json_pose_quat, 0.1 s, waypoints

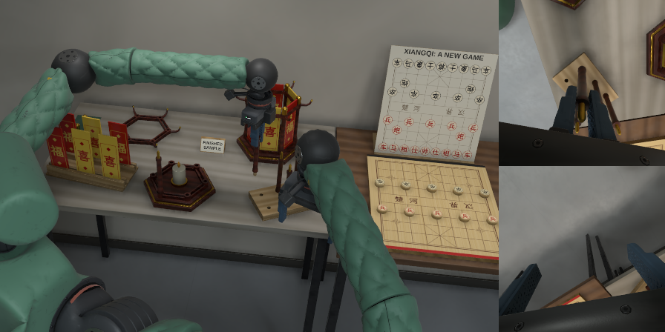R 498 -435 300, 0 0 -100, 0 100 0, 110. L 807 -134 223, 0 0 -100, 100 0 0, 15. Base. Camera -433 -790 1256, 68 37 -63, 51 -86 4
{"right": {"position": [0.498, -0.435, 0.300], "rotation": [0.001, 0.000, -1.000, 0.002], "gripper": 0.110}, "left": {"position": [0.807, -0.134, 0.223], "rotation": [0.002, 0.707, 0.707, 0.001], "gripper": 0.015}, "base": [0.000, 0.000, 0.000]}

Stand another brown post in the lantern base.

{"right": {"position": [0.499, -0.434, 0.299], "rotation": [0.001, 0.000, -1.000, 0.000]}, "left": {"position": [0.789, -0.089, 0.242], "rotation": [-0.003, 0.707, 0.708, -0.003], "gripper": 0.008}}
